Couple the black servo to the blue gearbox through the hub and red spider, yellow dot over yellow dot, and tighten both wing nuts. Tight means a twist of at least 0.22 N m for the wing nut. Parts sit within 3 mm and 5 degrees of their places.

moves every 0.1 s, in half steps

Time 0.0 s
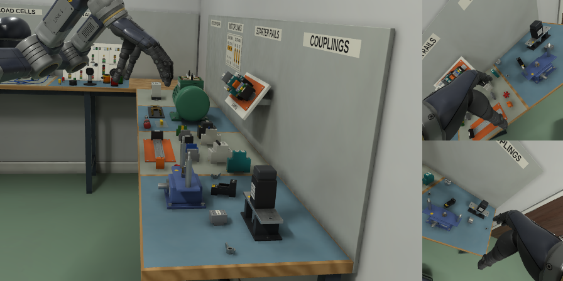C516 R464539512500600500600500502096t515488623i521606624m504606625r487607622l472604602e391533547 L453551609500600500400500498096t515512623i521394624m504394625r487393622l472396602e381543655

R498498498 L498498498
hold
R499494494502502496500
R504484488503504492500e513508496
R506474483504504486500e519508492
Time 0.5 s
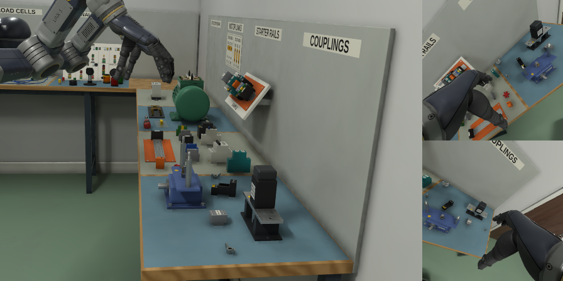C516 R465536511504600501600496500096t515488623i521606624m504606625r487607622l472604602e392533547 L453551609500600500400500498096t515512623i521394624m504394625r487393622l472396602e381543655

R509464479506506483500e526510489
R511454475507508479500e534512484
R512444471508508473500e541520481
R510434469508508467500e548520474
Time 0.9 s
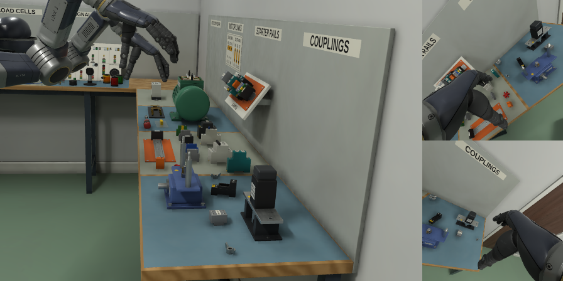C516 R468525506522597505597478494096t515488623i521606624m504606625r487607622l472604602e399536544 L453551609500600500400500498096t515512623i521394624m504394625r487393622l472396602e381543655

R504426470505506464500e548520472
R499420474503504460500e550522468
R493416479499502458500e553528460
R483414488495498457500e559528451
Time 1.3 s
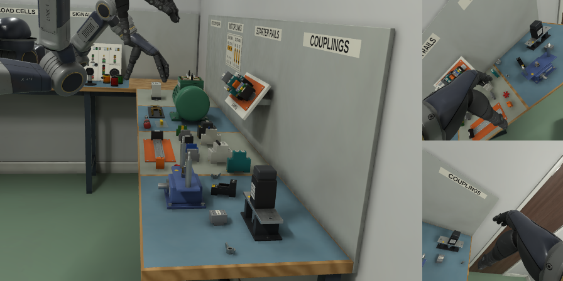C516 R469507501551586505586450492096t515488623i521606624m504606625r487607622l472604602e410541536 L453551609500600500400500498096t515512623i521394624m504394625r487393622l472396602e381543655

R476416499489494456500e557528447
R470424512484490456500e556530439
R464438528477486459500e555530430
R460456543472484464500e552530424
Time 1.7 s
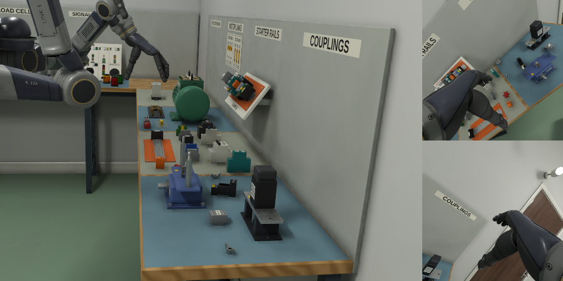C516 R463491506575566499566425508096t515488623i521606624m504606625r487607622l472604602e422547523 L453551609500600500400500498096t515512623i521394624m504394625r487393622l472396602e381543655

R461480555466480469500e547532419
R477494566461478477500e543524413
R511502570463478487500e540510404
R540516566468478500500e538500394
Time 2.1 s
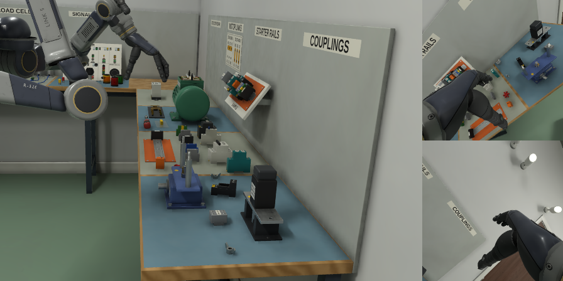C516 R463490521584554494552424539096t515488623i521606624m504606625r487607622l472604602e432551504 L453551609500600500400500498096t515512623i521394624m504394625r487393622l472396602e381543655

R555540557472480513500e530494391
R561564544477482521500e520494390
R563586526482486530500e512500389 L496498498
R562602506487490537500e502496389
